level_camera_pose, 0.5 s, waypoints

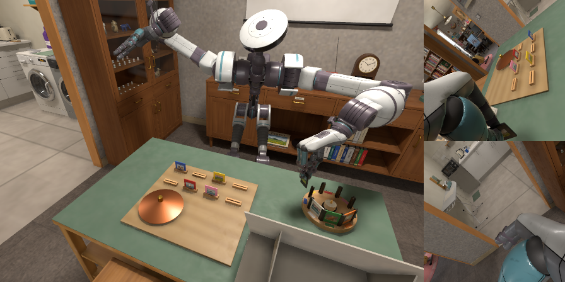R -398 185 1069, -51 37 -78, -67 40 62, 119, tips 21 -14 152, 30 130 154, 6 130 155. L 325 502 585, -13 95 -29, 97 19 17, 0, tips 21 -47 153, 25 -65 155, 9 -56 79. Base. Camera 648, 0 53 85, 100 0 0
R400546517449537422433540562119t500500500i500500500m500500500 L581626396487595471597519517000t500500500i500500500m500500500 B500500500

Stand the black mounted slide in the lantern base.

L622629381486598490597512479000t501492498i502510497
